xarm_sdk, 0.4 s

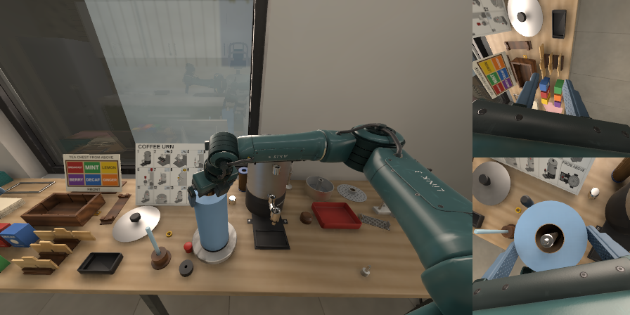R 488 -38 249, 39 16 -91, 37 -93 0, 110. L 437 384 380, 33 13 -94, -85 48 -23, 40. Base. Camera 117 -23 591, 84 -22 -50, -25 -97 0
right.set_servo_cartesian([487.6, -38.1, 249.0, 179.9, -25.0, 21.8])
right.set_gripper_position(850)
left.set_servo_cartesian([436.8, 383.6, 379.9, -166.1, 15.3, -115.8])
left.set_gripper_position(310)
base.move(0.0, 0.0, 0.0)

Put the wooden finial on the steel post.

right.set_servo_cartesian([465.4, -47.5, 305.6, 179.9, -25.0, 21.8])
left.set_servo_cartesian([436.6, 383.7, 379.9, -166.1, 15.3, -115.8])
base.move(0.0, 0.1, 0.0)
